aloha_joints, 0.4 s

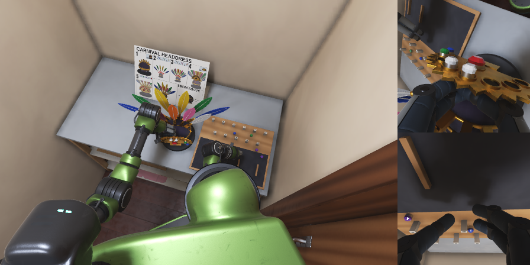R joints 26 -14 104 -50 -80 -62, 368 -483 862, 31 -35 -88, 64 76 -8, 24, tips 0 -21 145, 12 20 146, -12 20 147. L joints -39 38 56 -4 -97 -70, 526 -224 955, -20 -54 -82, 25 78 -57, 0, tips 0 1 139, 12 1 144, -12 1 144. Torso joints 723. Base. Camera 33 -152 2022, 39 -17 -91, -39 -92 0
[-0.677, 0.659, 0.984, -0.074, -1.689, -1.222, 0.00, 0.000, 0.001, 0.139, 0.012, 0.001, 0.144, -0.012, 0.001, 0.144, 0.457, -0.236, 1.807, -0.881, -1.390, -1.076, 0.19, 0.000, -0.021, 0.145, 0.012, 0.020, 0.146, -0.012, 0.020, 0.147, 0.723, 0.000, 0.000, 0.000]

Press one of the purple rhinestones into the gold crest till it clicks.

[-0.677, 0.656, 0.989, -0.075, -1.691, -1.222, 0.00, 0.000, 0.010, 0.143, 0.012, -0.004, 0.147, -0.012, -0.005, 0.147, 0.888, 0.041, 1.631, -0.641, -1.460, -1.707, 0.19, 0.000, -0.021, 0.145, 0.012, 0.020, 0.147, -0.012, 0.020, 0.147, 0.723, 0.000, 0.000, 0.000]
